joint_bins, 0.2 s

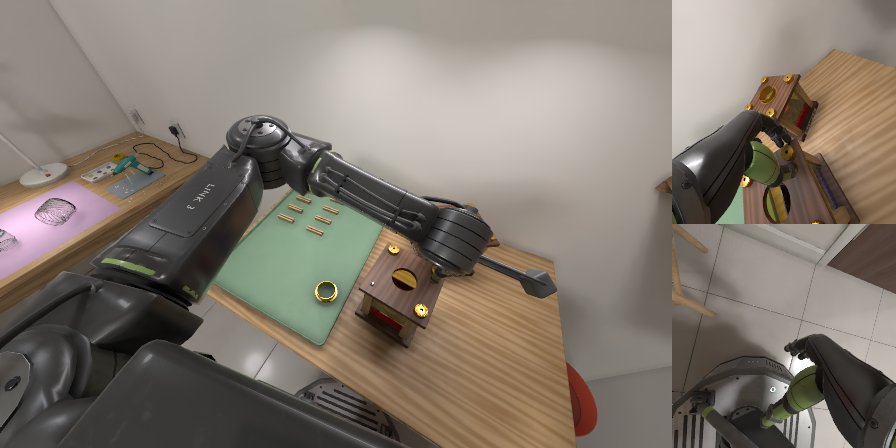R joints -35 14 -5 41 -93 8 -133, -63 -312 445, 37 52 -77, -37 -67 -64, 96, tips 15 -12 123, 21 106 124, 4 106 125, -13 107 122, -28 104 102. L joints 95 6 -95 112 56 -85 93, 390 -99 1016, -1 -1 -100, -96 28 1, 31, tips 15 -24 124, 24 -69 125, 7 -70 125, -10 -40 66, -22 -39 59. Torso joints 456. Base. Head 19 48. Camera 94 24 1424, 63 22 -74, 32 -95 0

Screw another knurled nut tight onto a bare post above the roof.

128 128 128 128 128 128 128 255 128 128 128 128 128 128 128 128 128 128 128 128 128 128 128 125 105 131 109 136 83 185 66 128 124 128 128 132 128 128 132 128 128 128 128 128 128 128 128 128 128 128 128 128
